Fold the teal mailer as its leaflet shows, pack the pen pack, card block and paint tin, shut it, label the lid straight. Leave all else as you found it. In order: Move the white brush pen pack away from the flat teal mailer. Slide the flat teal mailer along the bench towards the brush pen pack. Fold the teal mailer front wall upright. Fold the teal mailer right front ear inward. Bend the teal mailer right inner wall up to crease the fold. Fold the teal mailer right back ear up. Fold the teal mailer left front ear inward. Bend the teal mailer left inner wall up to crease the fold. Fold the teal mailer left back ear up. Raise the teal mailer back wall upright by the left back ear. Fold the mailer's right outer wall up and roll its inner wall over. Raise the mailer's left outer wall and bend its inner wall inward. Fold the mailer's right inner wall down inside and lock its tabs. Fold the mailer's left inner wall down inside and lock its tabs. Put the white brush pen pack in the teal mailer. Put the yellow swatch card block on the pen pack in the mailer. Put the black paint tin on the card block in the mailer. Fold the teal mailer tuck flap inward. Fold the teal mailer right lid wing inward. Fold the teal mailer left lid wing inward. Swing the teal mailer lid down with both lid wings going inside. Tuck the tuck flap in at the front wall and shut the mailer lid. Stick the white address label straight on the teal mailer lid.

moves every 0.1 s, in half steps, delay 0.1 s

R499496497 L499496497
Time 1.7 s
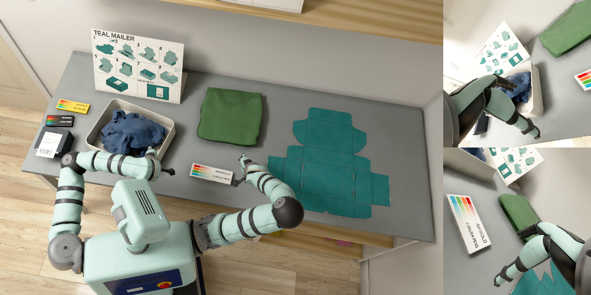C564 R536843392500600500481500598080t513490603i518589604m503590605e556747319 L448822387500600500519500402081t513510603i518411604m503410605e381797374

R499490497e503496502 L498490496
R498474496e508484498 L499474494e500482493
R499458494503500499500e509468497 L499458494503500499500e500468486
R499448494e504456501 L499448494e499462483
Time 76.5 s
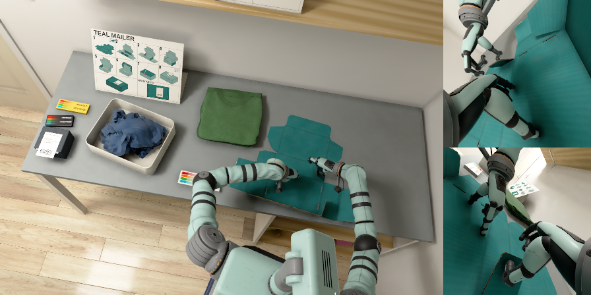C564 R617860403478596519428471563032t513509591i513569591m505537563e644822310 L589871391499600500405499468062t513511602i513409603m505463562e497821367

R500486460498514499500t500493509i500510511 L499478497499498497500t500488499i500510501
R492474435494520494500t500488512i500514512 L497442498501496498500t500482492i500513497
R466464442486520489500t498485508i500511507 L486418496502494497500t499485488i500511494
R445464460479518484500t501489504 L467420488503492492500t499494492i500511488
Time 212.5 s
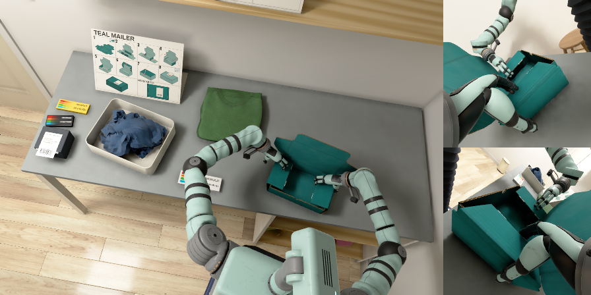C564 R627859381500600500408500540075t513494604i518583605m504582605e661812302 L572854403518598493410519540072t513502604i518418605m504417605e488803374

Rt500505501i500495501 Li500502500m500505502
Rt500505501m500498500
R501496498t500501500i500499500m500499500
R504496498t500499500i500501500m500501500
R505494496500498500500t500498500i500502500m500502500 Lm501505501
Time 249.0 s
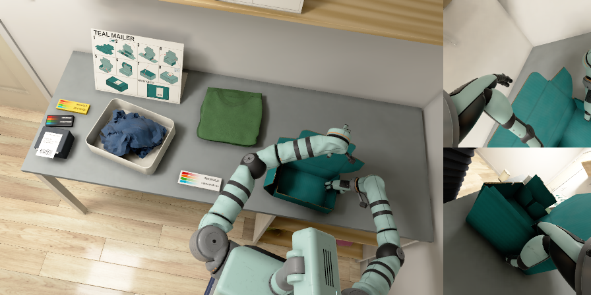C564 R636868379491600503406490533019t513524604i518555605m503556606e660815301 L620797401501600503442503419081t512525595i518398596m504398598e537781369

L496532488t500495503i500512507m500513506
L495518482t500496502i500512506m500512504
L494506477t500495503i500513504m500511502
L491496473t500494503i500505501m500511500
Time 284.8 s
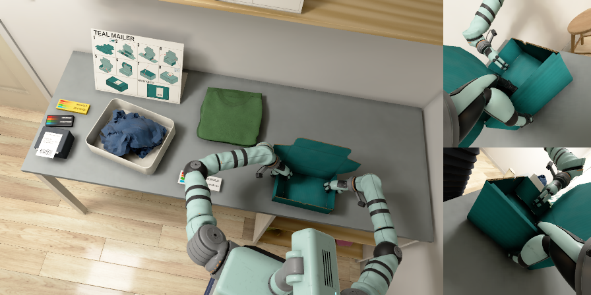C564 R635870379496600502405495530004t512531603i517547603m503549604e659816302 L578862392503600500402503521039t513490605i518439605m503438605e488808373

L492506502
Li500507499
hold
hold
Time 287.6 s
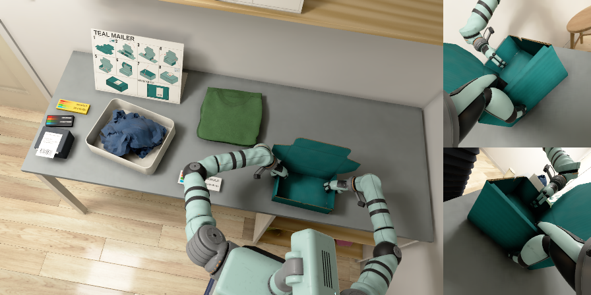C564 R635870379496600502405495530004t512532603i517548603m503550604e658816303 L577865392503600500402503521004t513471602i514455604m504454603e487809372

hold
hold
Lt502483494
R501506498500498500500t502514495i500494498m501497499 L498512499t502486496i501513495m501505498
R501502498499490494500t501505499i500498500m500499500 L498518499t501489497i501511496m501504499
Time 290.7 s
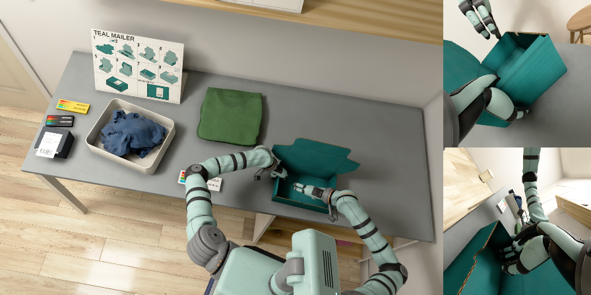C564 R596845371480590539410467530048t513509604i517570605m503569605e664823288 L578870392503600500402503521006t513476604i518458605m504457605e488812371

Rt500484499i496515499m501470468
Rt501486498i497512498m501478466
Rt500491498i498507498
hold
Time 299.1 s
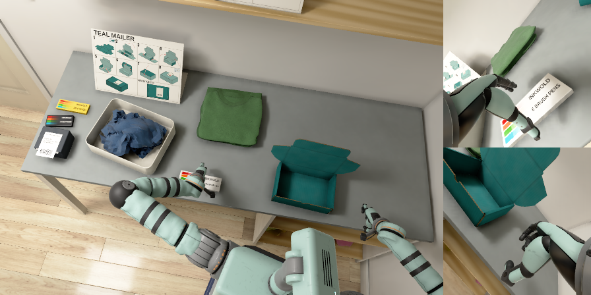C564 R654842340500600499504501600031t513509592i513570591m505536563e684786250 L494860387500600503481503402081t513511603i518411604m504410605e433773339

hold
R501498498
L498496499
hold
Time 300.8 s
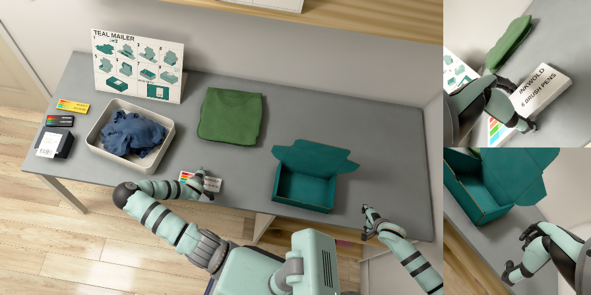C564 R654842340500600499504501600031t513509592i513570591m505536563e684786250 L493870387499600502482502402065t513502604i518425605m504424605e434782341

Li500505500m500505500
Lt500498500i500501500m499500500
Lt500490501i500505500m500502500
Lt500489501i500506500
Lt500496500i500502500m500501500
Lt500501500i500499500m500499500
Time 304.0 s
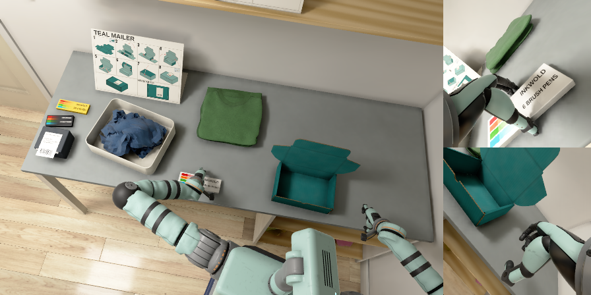C564 R654842340500600499504501600031t513509592i513570591m505536563e684786250 L493870387499600503482502402071t512506604i517416605m504430605e434782341

Lt500497501i500502501m500501500
Lt500488502i500507501m500502499
Lt501479503i500513502m500505499
Lt501478502i500513501m500507498
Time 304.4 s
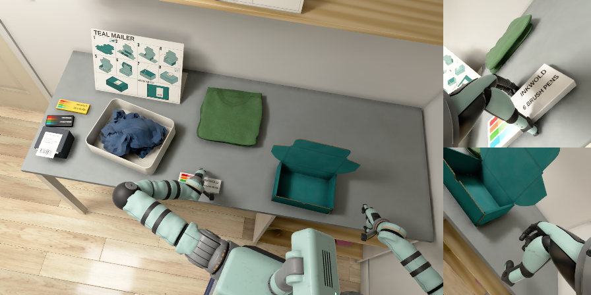C564 R654842340500600499504501600031t513509592i513570591m505536563e684786250 L493870387499600503482502402068t512505605i517419606m504431605e434782341

Lm500509498
Lt500484501i500505500m500511498
Lm501512498
hold
hold
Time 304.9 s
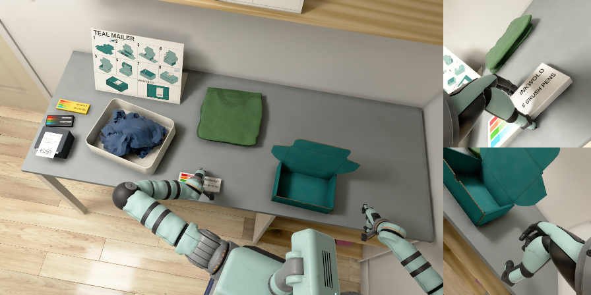C564 R654842340500600499504501600031t513509592i513570591m505536563e684786250 L493870387499600502482502402058t513499606i517429607m503430605e434781341

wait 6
Lt498485501
hold
hold
L500472500
L500442500
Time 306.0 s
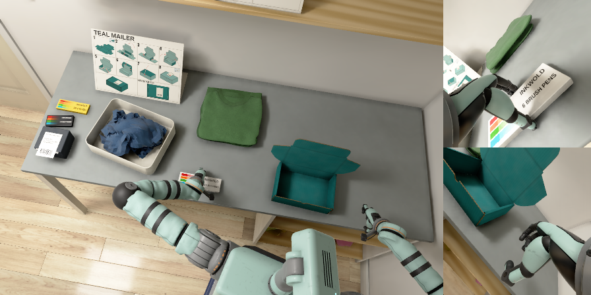C564 R654842340500600499504501600031t513509592i513570591m505536563e684786250 L493870387499600502483502402058t512500606i518429607m504430606e434781341

L501418498
L507404497
L534414496
L564434494
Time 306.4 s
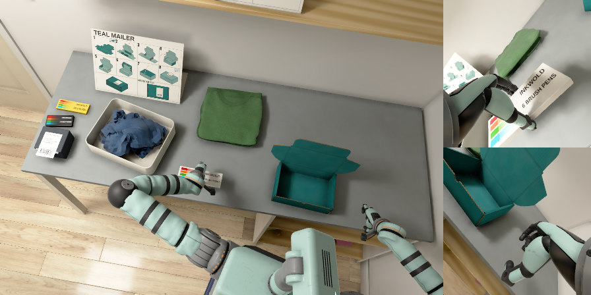C564 R654842340500600499504501600031t513509592i513570591m505536563e684786250 L494852387499600503483503402058t512500606i518429607m504430606e434767338

L585462494
R500498500 L598486492500502500500
L601496492
L602498490501502498500e565590573
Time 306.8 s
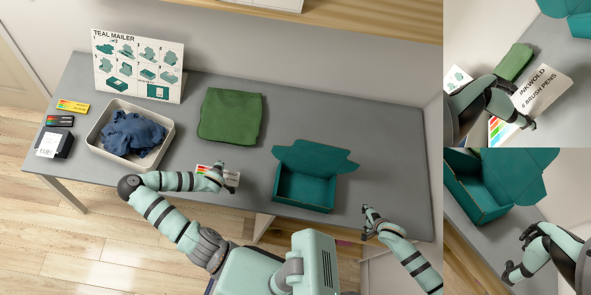C564 R654842340500600499504501600031t513509592i513570591m505536563e684786250 L514845386499600502482502402058t512499606i518429607m504430606e438777346

L602498490e580578571
L602496490500502500500
L602496490t501485501
L602496490
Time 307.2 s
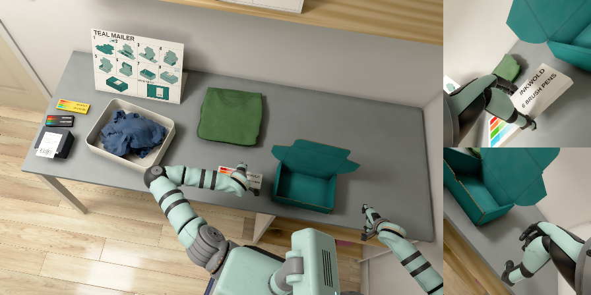C564 R654842340500600499504501600031t513509592i513570591m505536563e684786250 L537845384499600502481502402058t512499606i518429607m504430606e455795362

L602496490501502498500
L601496492
L599498491
L600496489500502500500
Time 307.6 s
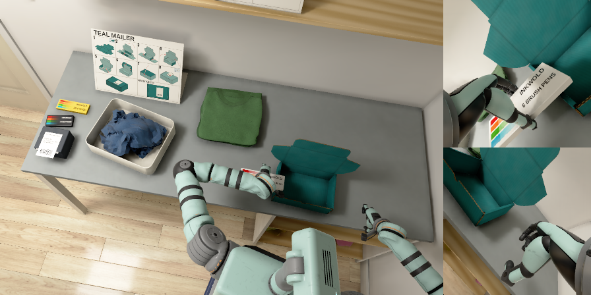C564 R654842340500600499504501600031t513509592i513570591m505536563e684786250 L560845383499600502480502402058t513499606i518429607m504430606e478804372

L599496491
L599498491501502498500t499486501
L599496491
L596496491
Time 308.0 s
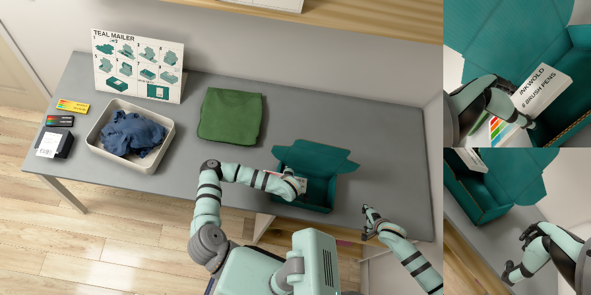C564 R655842340500600499504501600031t513509592i513570591m505536563e684786250 L583845381499600502479502402058t513499606i518429607m504430606e503807374

L596496491
L590496494499502497500
L554496497
hold
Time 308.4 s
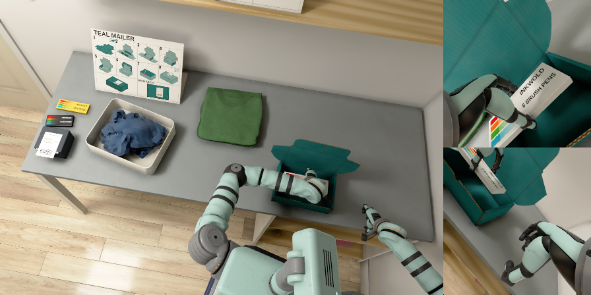C564 R655842340500600499504501600031t513509592i513570591m505536563e684786250 L604845379498600502478501402058t513499606i518429607m504430606e524806370

L494496501502500497500
hold
L498504499
L498540499t498486501m500512498
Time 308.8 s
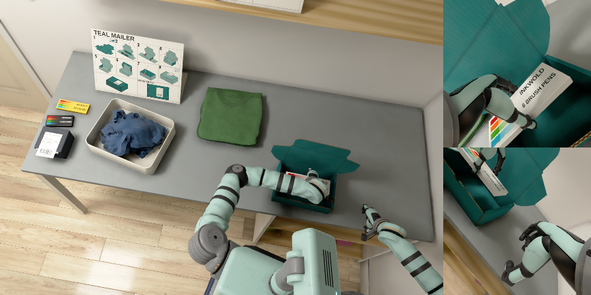C564 R654842340500600499504501600031t513509592i513570591m505536563e684786250 L604845380500600503478503402058t513499606i518429607m504430606e525806369

L498576499
L496588499
L494584498e498530484
L497562498
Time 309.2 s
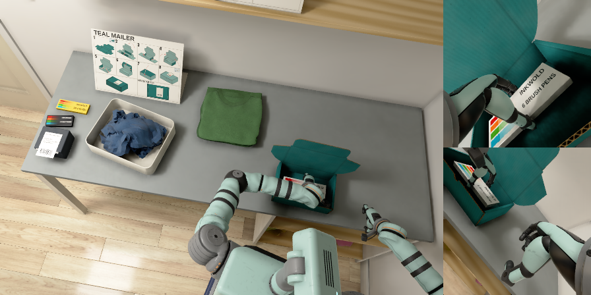C564 R655842340500600499504501600031t513509592i513570591m505536563e684786250 L605862380499600503478502402058t512499606i518429607m504430606e525813366

L496534499
L496514499
L498502499
hold
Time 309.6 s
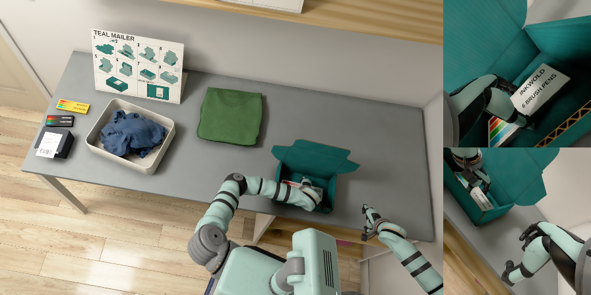C564 R655842340500600499504501600031t513509592i513570591m505536563e684786250 L604869380500600503478503402058t512500606i518429607m503430606e525816365

hold
R498458499 Lt500490501i500503500m500509499
R498426499 Lt500497501i500501500m500503500
R496446499 Lt500501500i500499500m500499500
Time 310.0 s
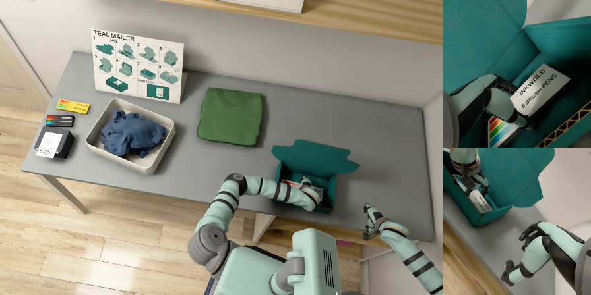C564 R655836340500600500504500600031t513509592i513570591m505536563e684783250 L605869380500600503478502403058t512500606i518429607m503430606e525816364

R496480499 L497496498t500501500i500498500m500499500
L497488498t500501500i500498501m500498500
L498472499t500501500i500498501m500498500
L498442499t500506498i500494499m500493499
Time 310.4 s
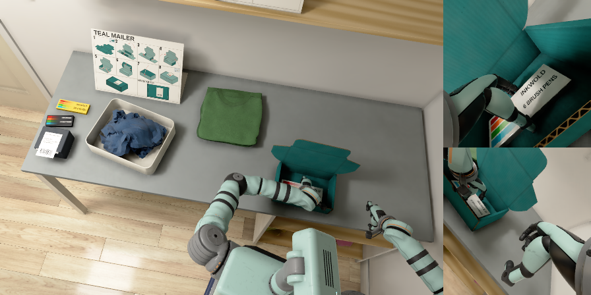C564 R655832340500600499504501600031t513509592i513570591m505536563e684780250 L604868380500600503478503403064t512503605i518426608m503427606e525816365

L496416499t501507498i500492498m500488499
R497496498 L490402501i500491498m500487500e497458522
L479398499t501502500i500491498m500491500e493452526
L452414497499498502500i500492498
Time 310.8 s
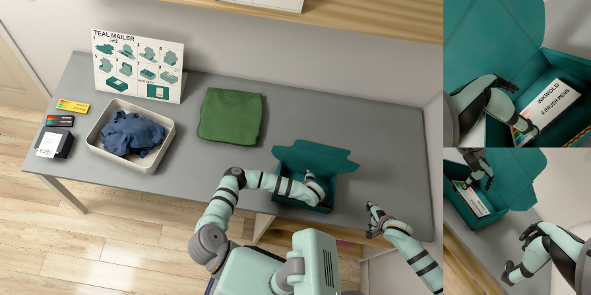C564 R654832340500600499504501600031t513509592i513570591m505536563e684779250 L603850380500600503478503403079t512509604i518419607m503414606e524810368

L422434495
L406452494500496500500
L396462494
L395468493499496502500
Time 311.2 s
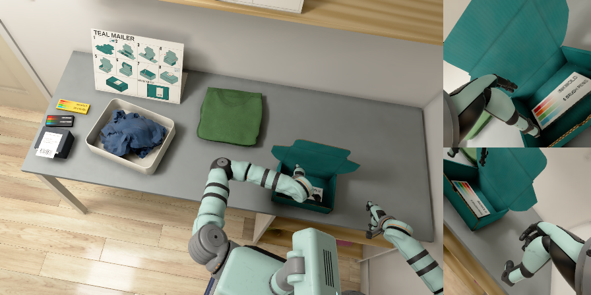C564 R654832340500600499504501600031t513509592i513570591m505536563e684780250 L586837379501600503480503402081t513508604i518413605m503412606e512803374

L403470494t500501500
L441482495498498503500
L478494497
L496498499
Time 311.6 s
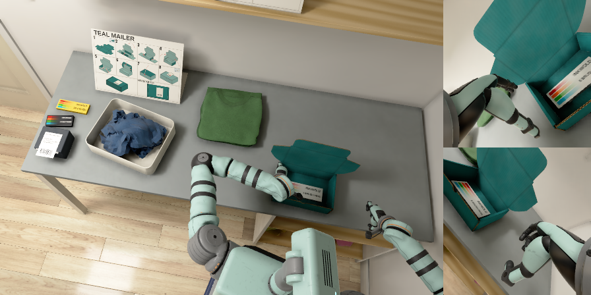C564 R654832340500600499504501600031t513509592i513570591m505536563e684779249 L570832377501600503481503402081t513509604i518413605m503412606e495798377

hold
hold
hold
hold
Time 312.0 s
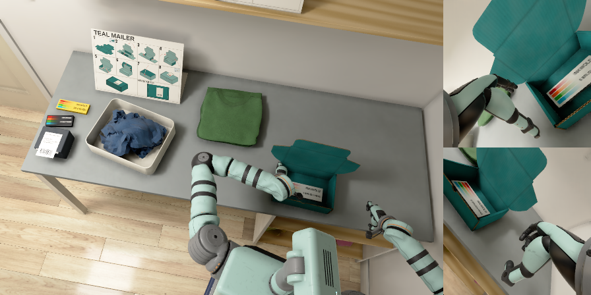C564 R655832340500600499504501600031t513509592i513570591m505536563e684780250 L570832378500600502481502402081t513509604i518413605m503412606e495797377

R494494498 L494496498
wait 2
L498498499
hold
Rt500499500i500502501
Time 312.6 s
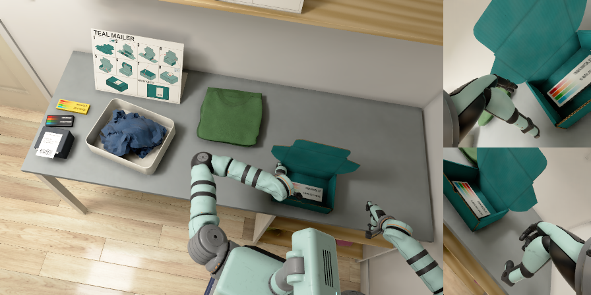C564 R654832340500600499504501600031t513509592i513570591m505536563e684779250 L570832378500600502481502402081t513509604i518413605m503412606e495797377

Rt501492506i500511504m499504510
Rt501481508i502526503m498521528
Rt500471504i504533498m498555532
Rt499468492i505527494m499567517
Ri504515494m500550501
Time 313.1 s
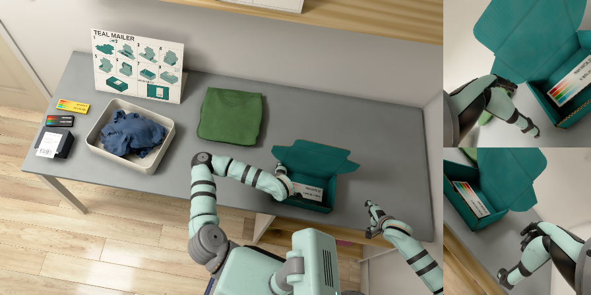C564 R654832340500600499504501600071t514491600i514594595m504556591e684779250 L570832378500600502481502402081t513509604i518413605m503412606e495797377

Ri502506497m501524494
Rm500510495
Ri500501500
B500501500
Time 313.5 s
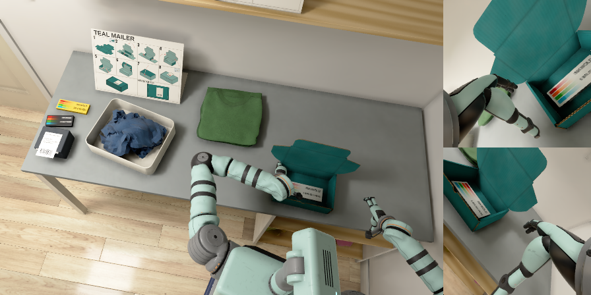C564 R654832340500600499504501600080t513469590i518609590m504607592e684779250 L570832378500600502481502402081t513509604i518413605m503412606e495797377

B500505501
Rm500501500 B500510502
B500515502
B500520502
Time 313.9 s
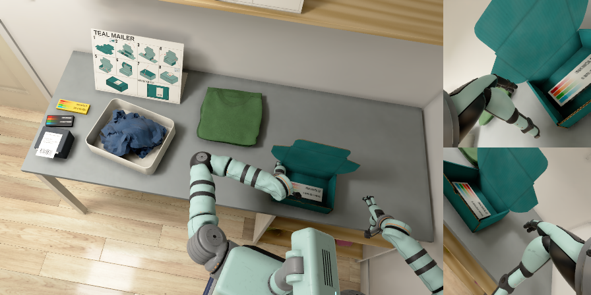C564 R652832341499600499504501600080t513469589i518610590m503610590e682780251 L568832378499600503481502402081t513509604i518413605m503412606e492797377

B500525503
B500530504
B500535504
B500539504
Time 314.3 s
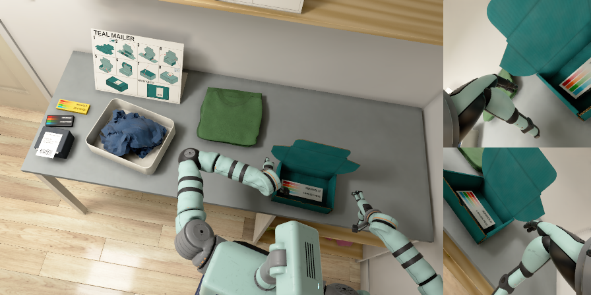C564 R641832346500600499503501600080t513469589i518610590m503611591e672780257 L556832383499600502482502402081t513509604i518413605m503412606e481797381

B500543505
B499547506
B499551507
B500554507
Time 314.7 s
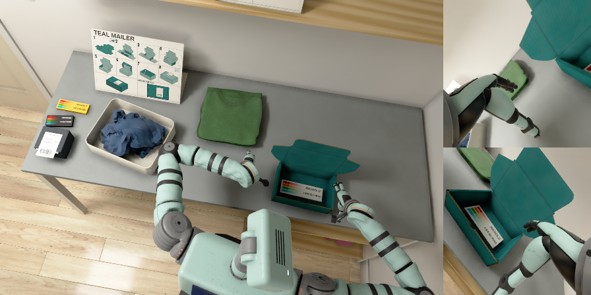C564 R622832355500600499501501600080t513469589i518610590m503611591e654780266 L537832390499600502484502401081t513509604i518413605m503412606e461797387

B500558507
B499561507
B499563508
B500566508
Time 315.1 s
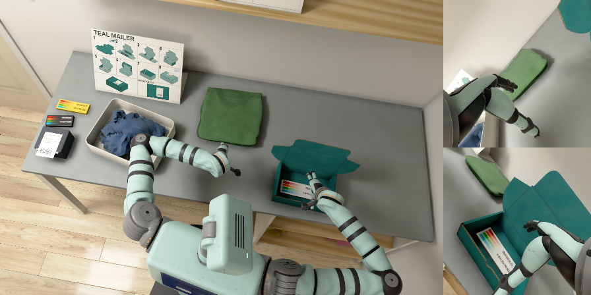C564 R596832366500600499499501600080t513469589i518610590m503611591e631780277 L511832400499600502486502401081t513509604i518413605m503412606e435797395

B500568508
B499570509
B499571509
B500572509
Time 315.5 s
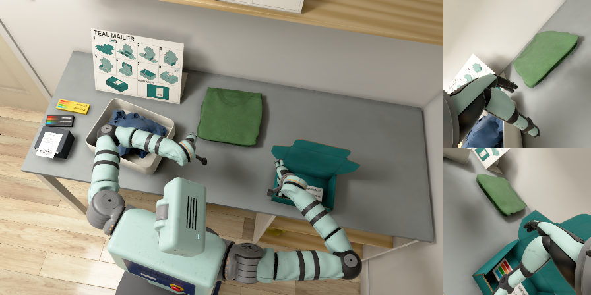C564 R565832379500600499496501600080t513469589i518610590m503611591e602780291 L479832410499600502489502401081t513509604i518413605m503412606e404797403

B500572509
B499572509
B499572509
B499572509
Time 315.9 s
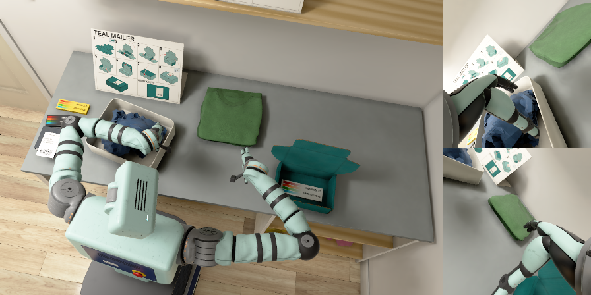C564 R532832391500600499494501600080t513469589i518610590m503611591e571779305 L445832420499600502492502400081t513509604i518413605m503412606e370797411

B499571508
B500570508
B500568509
B499566508
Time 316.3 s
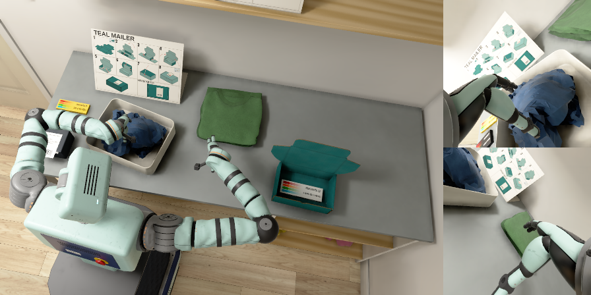C564 R499832402500600499491501600080t513469589i518610590m503611591e541779317 L411832429499600502494502400081t513509604i518413605m503412606e336797418

B499564508
B500561508
B500558507
B499555506
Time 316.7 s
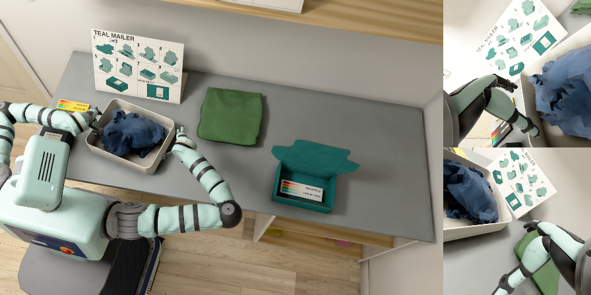C564 R469832412500600499489501599080t513469589i518610590m503611591e513779328 L380832436499600502497502400081t513509604i518413605m503412606e306797424

B499551506
B500548506
B500544506
B500539505
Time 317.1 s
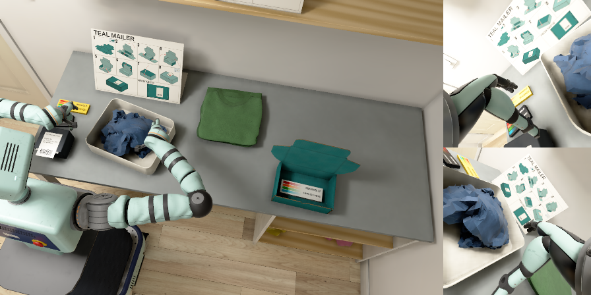C564 R444832419500600499487501599080t513469589i518610590m503611591e490779336 L355832442499600502499502400081t513509604i518413605m503412606e281797428

B500535504
B500531504
B500526503
B500521502
